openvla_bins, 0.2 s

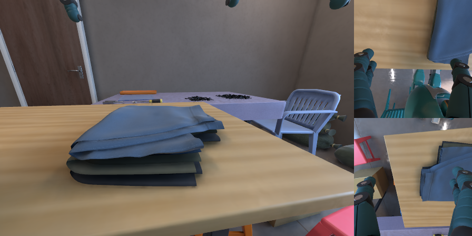R 150 -164 163, 1 96 29, -99 4 -12, 126, tips 0 -76 145, 12 74 146, -12 74 147. L -252 -179 206, 0 96 29, 99 -4 12, 126, tips 0 76 145, 12 -74 146, -12 -74 146. Base. Head 9 17. Camera 142, 0 -96 -30

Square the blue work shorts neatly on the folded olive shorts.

done
